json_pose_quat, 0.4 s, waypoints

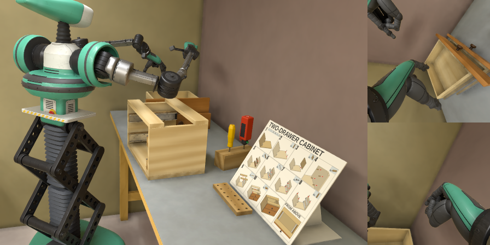R 642 -292 424, 61 48 -62, 61 22 76, 0, tips 21 44 87, 17 54 126, 6 43 78, -10 40 66, -22 39 60. L 544 -146 314, 30 30 -91, -71 70 0, 96, tips 15 12 123, 23 -105 125, 6 -106 125, -10 -40 66, -22 -39 59. Base. Camera -1136 -1215 646, 85 43 -30, 47 -88 5
{"right": {"position": [0.642, -0.292, 0.424], "rotation": [0.147, 0.475, 0.766, 0.408], "gripper": 0.000, "thumb": [0.021, 0.044, 0.087], "index": [0.017, 0.054, 0.126], "middle": [0.006, 0.043, 0.078], "ring": [-0.010, 0.040, 0.066], "little": [-0.022, 0.039, 0.060]}, "left": {"position": [0.544, -0.146, 0.314], "rotation": [0.199, -0.377, 0.901, 0.083], "gripper": 0.096, "thumb": [0.015, 0.012, 0.123], "index": [0.023, -0.105, 0.125], "middle": [0.006, -0.106, 0.125], "ring": [-0.010, -0.040, 0.066], "little": [-0.022, -0.039, 0.059]}, "base": [0.000, 0.000, 0.000]}

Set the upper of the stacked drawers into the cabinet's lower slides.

{"right": {"gripper": 0.095, "thumb": [0.015, -0.009, 0.124], "index": [0.022, 0.105, 0.125], "middle": [0.006, 0.102, 0.125]}, "left": {"index": [0.023, -0.105, 0.124], "little": [-0.021, -0.039, 0.059]}}
